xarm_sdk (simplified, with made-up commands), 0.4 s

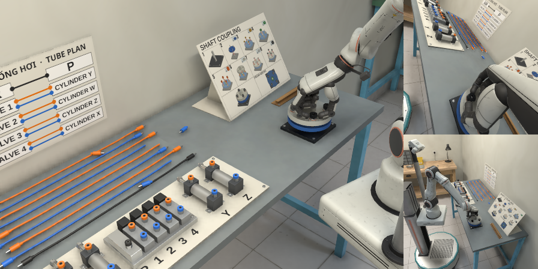R 482 -58 75, 0 0 -100, 56 83 1, 14, tips 26 40 154, 25 89 156, 9 63 99, -14 59 89, -30 58 80. Base. Camera -447 868 880, 73 -39 -56, -50 -87 -4
arm.set_servo_cartesian([482.4, -58.4, 75.4, 179.7, 0.0, 145.9])
arm.set_gripper_position(90)
arm.move_thumb(25.9, 40.4, 154.3)
arm.move_index(25.1, 89.3, 156.3)
arm.move_middle(9.3, 63.0, 98.7)
arm.move_ring(-13.7, 59.3, 88.6)
arm.move_little(-30.2, 57.5, 79.8)
base.move(0.0, 0.0, 0.0)

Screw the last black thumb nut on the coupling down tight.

arm.set_servo_cartesian([482.8, -58.6, 75.5, 179.7, 0.1, 145.9])
arm.set_gripper_position(38)
arm.move_thumb(8.1, 46.8, 153.4)
arm.move_index(41.4, 83.4, 155.5)
arm.move_middle(9.3, 63.0, 98.8)
arm.move_ring(-13.7, 59.2, 88.3)
arm.move_little(-30.1, 57.6, 79.4)
base.move(-0.1, -0.1, 0.0)
